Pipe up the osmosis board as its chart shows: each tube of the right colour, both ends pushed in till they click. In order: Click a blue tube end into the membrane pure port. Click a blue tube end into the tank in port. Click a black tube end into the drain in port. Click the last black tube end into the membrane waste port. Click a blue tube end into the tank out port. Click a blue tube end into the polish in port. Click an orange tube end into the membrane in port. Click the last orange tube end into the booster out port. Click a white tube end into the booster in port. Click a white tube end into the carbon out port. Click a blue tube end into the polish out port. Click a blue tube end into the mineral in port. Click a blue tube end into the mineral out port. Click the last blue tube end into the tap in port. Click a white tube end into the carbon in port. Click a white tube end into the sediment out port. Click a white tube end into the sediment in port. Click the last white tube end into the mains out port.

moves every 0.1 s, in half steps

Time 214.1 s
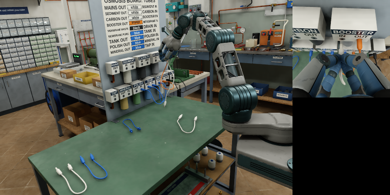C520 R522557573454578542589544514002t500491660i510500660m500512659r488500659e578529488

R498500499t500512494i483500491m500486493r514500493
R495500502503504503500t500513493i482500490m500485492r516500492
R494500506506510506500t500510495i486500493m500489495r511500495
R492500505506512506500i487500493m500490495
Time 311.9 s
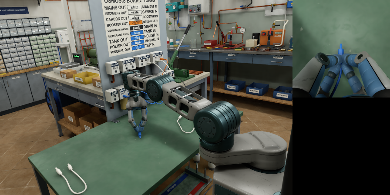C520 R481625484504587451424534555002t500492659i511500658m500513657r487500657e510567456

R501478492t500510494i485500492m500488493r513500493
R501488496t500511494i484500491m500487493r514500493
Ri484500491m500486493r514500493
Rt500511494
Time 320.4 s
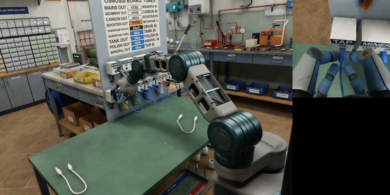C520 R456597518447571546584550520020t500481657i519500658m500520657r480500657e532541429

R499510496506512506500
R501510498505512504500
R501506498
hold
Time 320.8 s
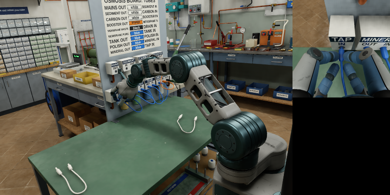C520 R456599517448568552584552516020t500481657i519500658m500520657r481500657e531541426

R500500500
Rt500505500i494500499m500495500r504500500
hold
Rt500505500i495500500m500495500r504500500
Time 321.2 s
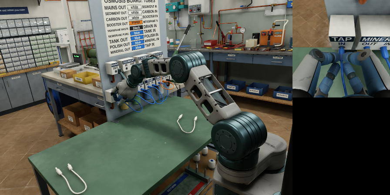C520 R456599517448568552584552516012t500485658i515500657m500516657r483500657e531541426

Rt500505500i501500500m500495500r504500500
Rt500501500i501500500m500495500r504500500
Rm500495500r504500501
Rt500499499m500494499r504500500
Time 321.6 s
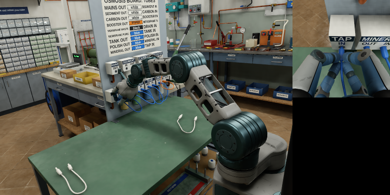C520 R456599517448568552584552516009t500485658i516500658m500513659r487500658e532541426

Rm500493499r505500500
Rm500494499r506500500
Rm500497498r507500499
Rt500503499i495500498m500492496r506500496
Rt500506498i490500496m500486493r512500493
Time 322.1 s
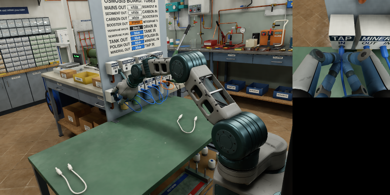C520 R457599517448568551584552516008t500485657i516500657m500513659r488500659e532541426

Rt500504500i495500500m500496498r505500498
Rt500499500i501500500m500494497r505500497
Rt500503498i495500497m500489494r512500494
Rt500505498i493500497m500487494r513500494
Rt500505498
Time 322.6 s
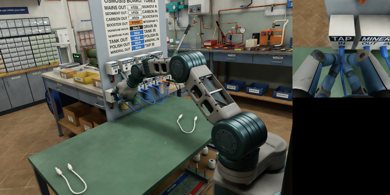C520 R456599517448568552584552516004t500488657i512500656m500512659r488500659e532541426

R496500505
R492498510
R490498511i495500497
R487498512
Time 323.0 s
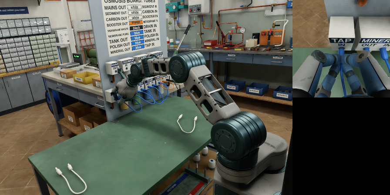C520 R456598517448569551584552516004t500489656i511500656m500512659r488500659e531541427

R487500512
R487500512
R487500512
R487500512
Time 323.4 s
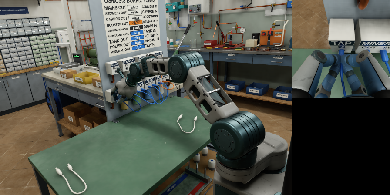C520 R455598518449569551584551516003t500490656i510500655m500512659r488500659e530542428

R487502512
hold
hold
R494502506t500500499i499500499m500490495r510500495
R498500499t500491501i508500501m500502497r498500497
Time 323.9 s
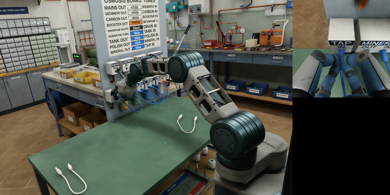C520 R455598518449569551584551516004t500489656i511500656m500512659r488500659e530542428

R505498493t500486501i518500502m500515499r485500499e511502487
R514490486t500481502i520500502m500520499r480500499
R526476475t500486501i516500501m500519499r482500500
R534464470502502501500m500510499
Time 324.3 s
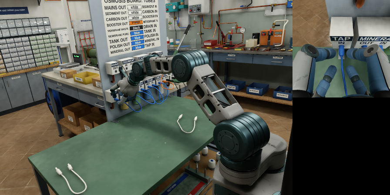C520 R459595515448568552584552516042t500470658i530500657m500531658r470500658e533540424

R541460470499510502500r496500500
R552464474496520505500i501500500
R574476478494530504500m500499500
R597490480492536504500
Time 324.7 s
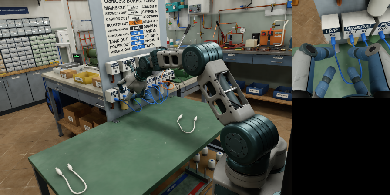C520 R472588509455568558584555501045t500468658i532500657m500532657r468500658e541533414

R609502480490540503500
R614512484491540501500
R614520486491542501500e539486463
R613526488492542499500
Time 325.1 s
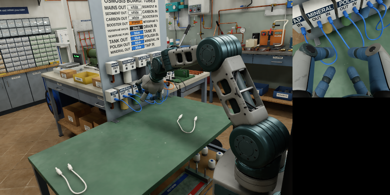C520 R496591506471570565578556474044t500468658i532500657m500532657r468500658e550528404

R612528489492542499500
R612532491492542497500
R612536491492542497500
R612538491493542495500
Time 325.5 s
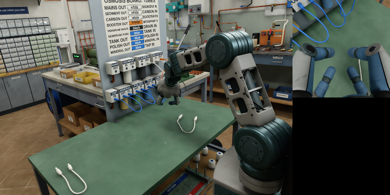C520 R520598504491574567567554449044t500468658i532500657m500532657r468500658e555526400

R609540493493542495500
R608544494494542494500e493494508
R604548495495542492500e483496517
R591552495495540490500
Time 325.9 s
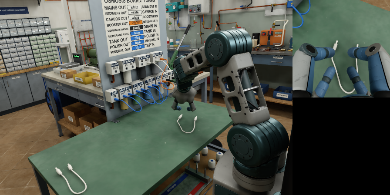C520 R543607502514576563551549430044t500468658i532500657m500532657r468500658e555524401

R570554495495534490500
R548550496496526492500
R524532498498516495500
hold
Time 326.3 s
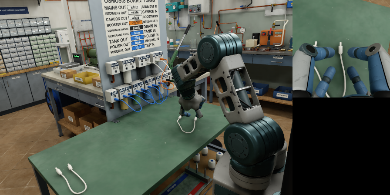C520 R552616501527577558541546421044t500468658i532500657m500532657r468500658e551527407

hold
hold
R505512515501496498500t500505500i495500500m500496500r506500500
R509522527503494499500
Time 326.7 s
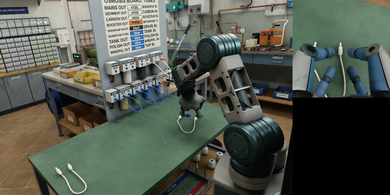C520 R553617503527576559543545422040t500470658i530500657m500530657r470500658e551528408

R513530530503492499500t500505500m500496500
R509532527503492499500t500501500i499500500m500499500r502500500
R510538520503492499500t500504498i495500498m500495498r506500497
R507540517504492499500t500501500i498500500m500498500r501500500
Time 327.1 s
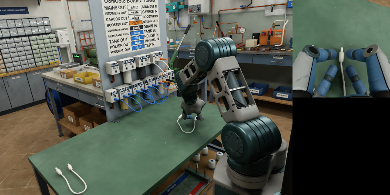C520 R555625508524575562547546425032t500475657i526500657m500526656r475500657e550531414

R505538510t500503499i496500499m500496499r505500498
R502534505t500502501i498500501m500498501r502500501
R499524502t500504501i497500501m500497501r503500501
R498514499i497500501r502500501
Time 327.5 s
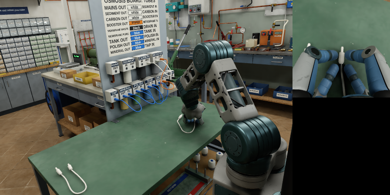C520 R555630510523574563548547426024t500478658i523500657m500521656r480500657e550533418

R497510497t500505500i496500500m500498501r503500501e503508499
R499510496t500506500i495500500m500498501r503500501
R499510496t500506500i495500500m500498502r502500501
R499508496t500506500i495500500m500499502r502500501
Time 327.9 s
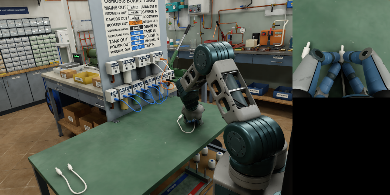C520 R555631509523574563548548427012t500484658i518500657m500515656r485500656e550534418

R497508497t500506500i495500500m500499502r502500502
Rt500506499i495500500m500498501r502500501
R499508497t500506500i495500500m500498501r503500501
Rt500506500i495500500m500497501r499500501
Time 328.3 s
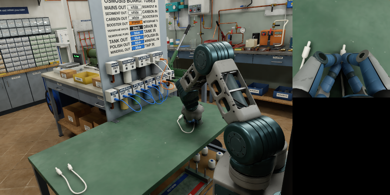C520 R555631509523574563548548427004t500490659i513500658m500513657r487500657e550534417

Rt500506500i494500500m500496501
R498508499t500508499i493500499m500501500
R496504499t500508498i492500499m500501500
R493496495t500506498i491500498r499500500
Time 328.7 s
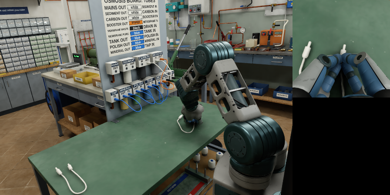C520 R555631508523574563548548427003t500492661i512500660m500514658r487500658e550534417

R488486493t500505497i490500498r499500500
R484476492t500509496i490500495m500495498r505500498
R484470490t500513493i486500491m500490495r511500495
R484468490t500514493i484500490m500488494r513500494
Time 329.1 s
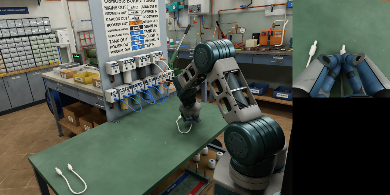C520 R551626506523574563548547426001t500492660i511500660m500513657r487500658e550532414

R486472493t500515492i482500489m500487493r513500493
R489478496t500515492i481500490m500487493r514500493
Rt500515492i480500489m500486493r515500492
R498496499
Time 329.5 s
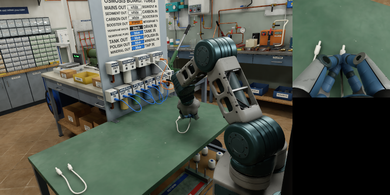C520 R549622506523574563548547426000t500493660i511500660m500512657r488500657e549530411

hold
hold
hold
hold
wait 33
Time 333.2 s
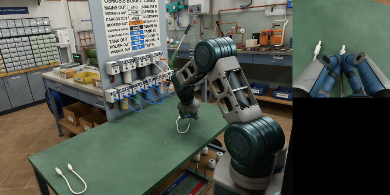C520 R549622506523574563548547426000t500493660i511500660m500512657r488500657e549530411

hold
R495472507496496516500
R488440515494492530500
R480412527493484538500e532456475
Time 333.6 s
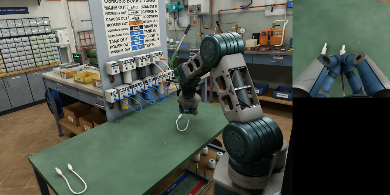C520 R547614507510578561545552427000t500493660i511500660m500512657r488500657e553527409

R466398536494474540500i481500489m500487493r514500493e516456486
R457390544496464535500t500511494i487500493m500493496r508500496e504468501
R455388548501456528500e499484521
R455390550504450518500i486500493m500492496r509500496e501496543
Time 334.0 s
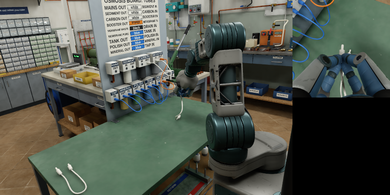C520 R538592516477578559550561438001t500493660i511500660m500512657r488500658e555520409

R449394552507444509500t500513494i484500492m500490495r510500495
R449398552513440500500t500513493i483500491m500489494r511500494
R451406553517438495500t500514492i482500490m500488493r513500493
R455418550519440490500t500515492i481500489m500487493r514500493
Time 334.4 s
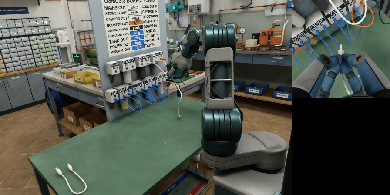C520 R526571527456574551571564470000t500493660i511500660m500512657r488500657e556522423

R458432546521444484500t500515492i480500489m500486493r514500493
R459442543521448482500
R460452541521452482500
R459462543521458482500r514500492
